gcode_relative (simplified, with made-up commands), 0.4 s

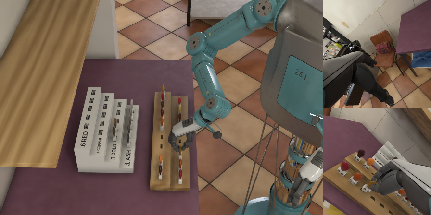R 386 -289 87, 5 -5 -100, 71 -70 7, 5, tips 15 38 124, 24 58 125, 6 59 125. L 373 169 269, 0 0 -100, -100 0 0, 96, tips 15 12 123, 21 -106 124, 4 -106 125. Base. Camera 1169 433 1247, -51 -54 -67, -72 69 0

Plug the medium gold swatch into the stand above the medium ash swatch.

T1 G91 G1 X9.5 Y-58.8 Z41.0 A0.0 B0.0 C0.0 S0.0
T1 M100 (index) -0.3 -2.0 -0.6
T1 M100 (middle) 0.4 -1.8 -0.2
